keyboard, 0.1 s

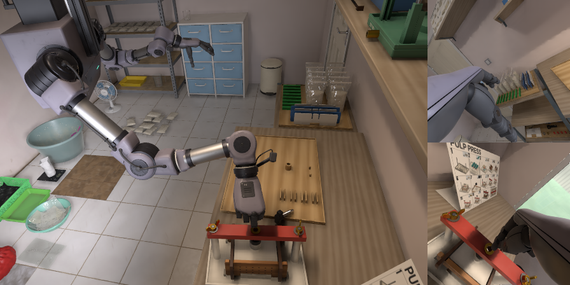R 62 660 492, 1 100 0, 6 0 -100, 0, tips 11 57 117, 20 37 120, 5 45 69, -12 43 56, -28 40 51. L -102 525 1391, 42 90 6, -90 43 -12, 96, tips 15 12 123, 26 -105 124, 5 -106 125, -16 -106 122, -40 -102 103. Base. Camera 872, -5 61 79, 100 8 0

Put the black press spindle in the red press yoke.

R> z68 thumb 1 -21 -3 index 2 22 -4 middle 0 33 11 ring 0 -1 2 little 0 0 1
